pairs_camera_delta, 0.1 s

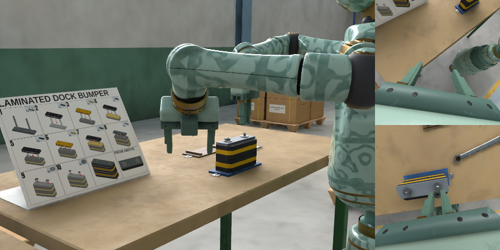R 190 -15 1512, 0 98 18, 60 -14 78, 16. L 4 45 955, 0 71 70, 100 1 -1, 72. Base. Camera 403, 0 -98 -17

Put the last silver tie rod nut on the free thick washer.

R: position x=+1 y=+1 z=+1 grip=-16 | L: position x=+0 y=+0 z=+0 | base forward=+0 left=+0 turn_left=+0.0
